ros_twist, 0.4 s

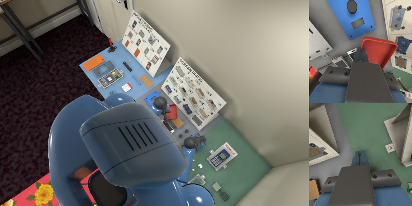R 498 -45 18, 59 -10 -80, -17 -98 0, 6. L 394 250 88, 17 1 -99, 82 -56 13, 2. Base. Camera 33 -111 1407, 25 32 -92, 79 -61 0

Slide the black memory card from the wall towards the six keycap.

right_twist: {linear: {x: -0.020, y: 0.005, z: 0.002}, angular: {x: 0.00, y: 0.00, z: 0.00}}
right_gripper: {position: 0.008}
left_twist: {linear: {x: 0.000, y: 0.000, z: 0.000}, angular: {x: 0.00, y: 0.00, z: 0.00}}
left_gripper: {position: 0.004}
cmd_vel: {linear: {x: 0.000, y: 0.000}, angular: {z: 0.000}}
